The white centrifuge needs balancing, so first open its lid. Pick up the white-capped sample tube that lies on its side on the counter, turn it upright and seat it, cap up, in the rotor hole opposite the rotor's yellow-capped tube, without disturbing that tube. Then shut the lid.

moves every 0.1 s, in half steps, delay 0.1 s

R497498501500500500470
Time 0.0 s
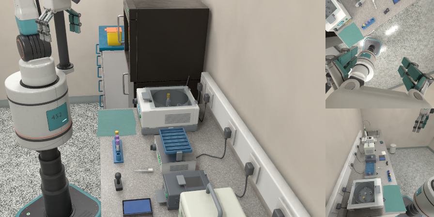C529 R412590539500600500443500418120e339528636

R507504508500498500500
R522516519500496500500
R540530527500492500500
R562542529500488500500
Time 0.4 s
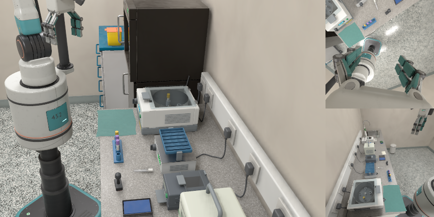C529 R416593541500600500445500416098e339528635

R575548525501486498500
R582548517501486498500
R584548509501486498500
R585548503501486498500
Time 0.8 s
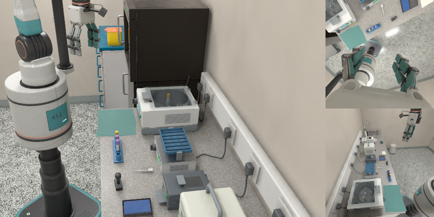C529 R434604546499600500454500411090e342527627

R583548502501486498500
R583550502501486498500
R583552507499486497500
R582552513499486497500
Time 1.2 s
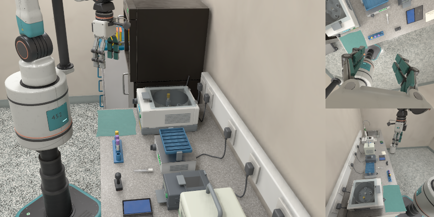C529 R453616547499600500464500407090e355525616

R577552522501484498500
R572554530501484498500
R564556542501484498500
R555556553501484498500
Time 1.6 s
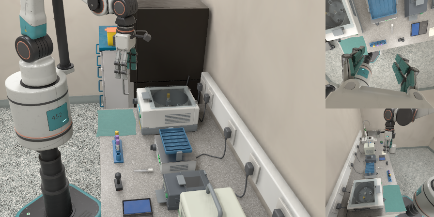C529 R471629553499600500476500403090e369527608

R545554563501484498500
R535550574501484498500
R524548581501486498500
R513546585501486498500
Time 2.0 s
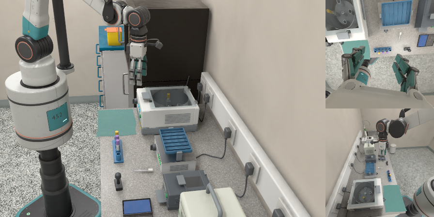C529 R481642568500600500488500401090e379529606

R505544587500486500500
R499542589500488500500
R494542590503488499500
R489540592503486499500
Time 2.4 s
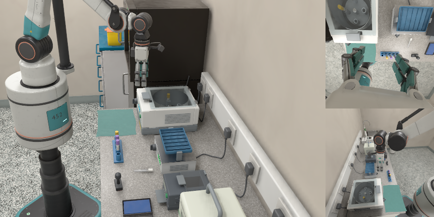C529 R482653588500600499498499400090e383530609

R485540590501486498500
R483542589500486500500
R481546581502484501500
R481550567503482499500
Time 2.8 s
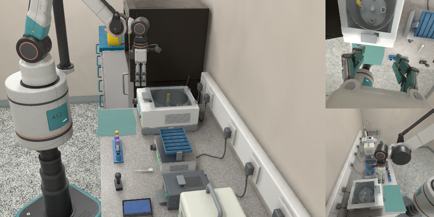C529 R479663608500600499509499400090e386530614

R485550549503486499500
R490546526502490501500
R494536511502494501500
R496522503
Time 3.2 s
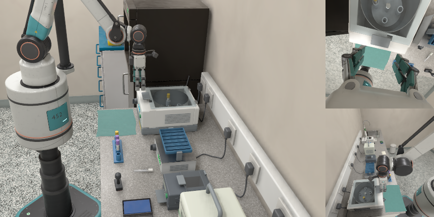C529 R477674618500600499519499402090e393533617

R496510500
R496502500
hold
hold
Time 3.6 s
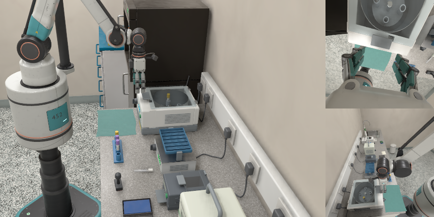C529 R477677618500600500519500402090e397534617

hold
hold
R496496498
R494494499
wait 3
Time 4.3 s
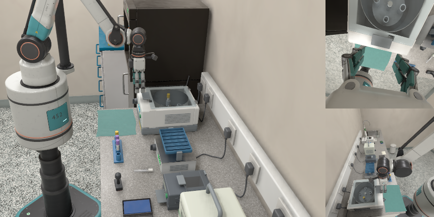C529 R477677618500600500519500402090e396534617

R500508500
R500518500
R503530504
R504536505500502500500
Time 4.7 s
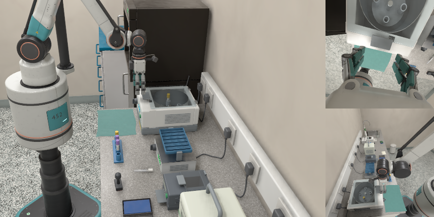C529 R477680618500600500519500402090e399535617

R503536504
R501530503
R499520502
R497512501
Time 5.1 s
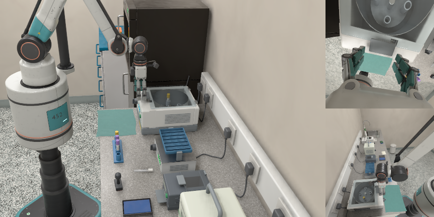C529 R479688619500600500518500402090e407539617

hold
hold
R498496499500500500468
hold
hold
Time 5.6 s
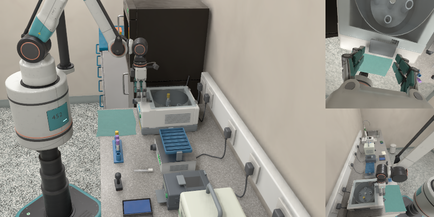C529 R478689619500600500518500402090e408540617

R496498500
hold
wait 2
R497492501
R497484501
